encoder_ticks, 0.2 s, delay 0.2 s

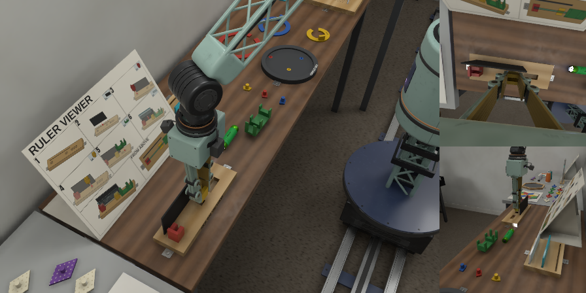R joints -60 57 74 0 49 60, 506 826 878, 0 0 -100, 0 -100 0, 29. Torso joints 143. Camera 144 1390 1806, 31 -58 -75, -88 -48 1
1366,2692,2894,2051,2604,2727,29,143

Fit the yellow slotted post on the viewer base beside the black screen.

1366,2703,2894,2051,2594,2728,0,143
